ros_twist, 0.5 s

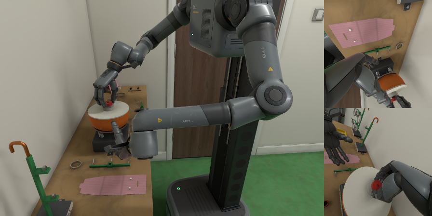R 528 1 209, -1 1 -100, 85 52 0, 25, tips 16 25 123, 25 67 125, 6 66 125, -13 40 61. L 511 188 151, 31 -95 10, 2 11 99, 96, tips 17 13 122, 29 -106 123, 6 -107 124, -18 -107 121. Base. Camera 505 837 579, -22 -87 -44, -97 25 0

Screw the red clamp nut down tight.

right_twist: {linear: {x: 0.002, y: -0.001, z: 0.000}, angular: {x: 0.01, y: 0.01, z: -2.10}}
right_gripper: {position: 0.011}
right_thumb: {thumb_x: 0.000, thumb_y: 0.000, thumb_z: 0.000}
right_index: {index_x: 0.000, index_y: 0.000, index_z: 0.000}
right_middle: {middle_x: 0.000, middle_y: 0.000, middle_z: 0.000}
right_ring: {ring_x: 0.000, ring_y: 0.002, ring_z: -0.004}
left_twist: {linear: {x: 0.000, y: 0.000, z: 0.000}, angular: {x: 0.00, y: 0.00, z: 0.00}}
left_gripper: {position: 0.096}
left_thumb: {thumb_x: 0.000, thumb_y: 0.000, thumb_z: 0.000}
left_index: {index_x: 0.000, index_y: 0.000, index_z: 0.000}
left_middle: {middle_x: 0.000, middle_y: 0.000, middle_z: 0.000}
left_ring: {ring_x: 0.000, ring_y: 0.000, ring_z: 0.000}
cmd_vel: {linear: {x: 0.000, y: 0.000}, angular: {z: 0.000}}
